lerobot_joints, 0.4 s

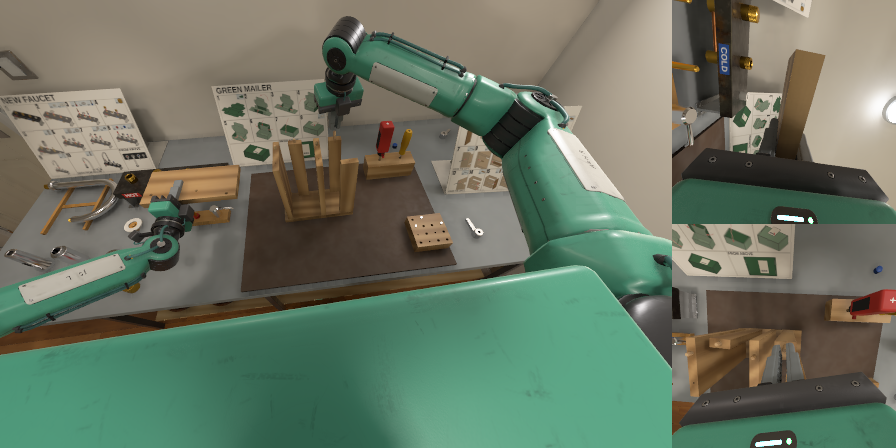R joints 82 26 -75 88 71 -91 -133, 693 -91 314, 25 6 -97, 20 -98 -1, 8. L joints 45 70 -84 115 -50 -55 30, 615 369 210, 100 -1 -1, 1 -1 100, 18. Torso joints 791. Base. Head -9 58. Camera 124 -8 706, 52 -8 -85, -15 -99 0
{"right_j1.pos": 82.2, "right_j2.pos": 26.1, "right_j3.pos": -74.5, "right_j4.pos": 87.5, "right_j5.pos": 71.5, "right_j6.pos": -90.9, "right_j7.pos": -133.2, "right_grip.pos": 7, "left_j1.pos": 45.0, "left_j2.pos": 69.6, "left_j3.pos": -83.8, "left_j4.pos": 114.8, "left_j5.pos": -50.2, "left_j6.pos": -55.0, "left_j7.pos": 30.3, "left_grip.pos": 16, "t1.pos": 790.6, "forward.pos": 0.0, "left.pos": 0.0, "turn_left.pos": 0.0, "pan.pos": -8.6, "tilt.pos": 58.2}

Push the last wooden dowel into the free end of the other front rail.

{"right_j1.pos": 83.3, "right_j2.pos": 19.5, "right_j3.pos": -74.9, "right_j4.pos": 72.8, "right_j5.pos": 81.4, "right_j6.pos": -101.8, "right_j7.pos": -138.0, "right_grip.pos": 0, "left_j1.pos": 45.0, "left_j2.pos": 69.7, "left_j3.pos": -83.8, "left_j4.pos": 115.0, "left_j5.pos": -50.4, "left_j6.pos": -55.2, "left_j7.pos": 30.5, "left_grip.pos": 0, "t1.pos": 790.7, "forward.pos": 0.0, "left.pos": 0.0, "turn_left.pos": 0.0, "pan.pos": -8.6, "tilt.pos": 58.2}
